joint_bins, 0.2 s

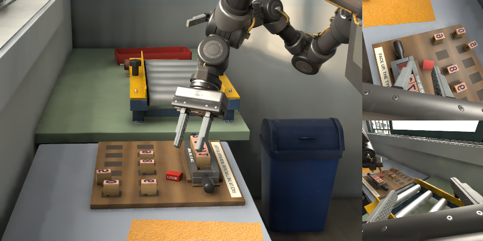R joints 15 52 15 127 -55 4 -120, 514 -302 219, 67 73 -13, 73 -62 30, 110. L joints 119 -7 -140 102 -71 11 73, 541 210 71, 22 57 -79, 93 -37 -1, 39. Torso joints 586. Base. Camera 515 1311 512, 4 -94 -33, -100 -5 2

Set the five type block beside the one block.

128 128 128 128 128 128 128 255 129 147 133 147 134 83 84 90 128 128 128 128
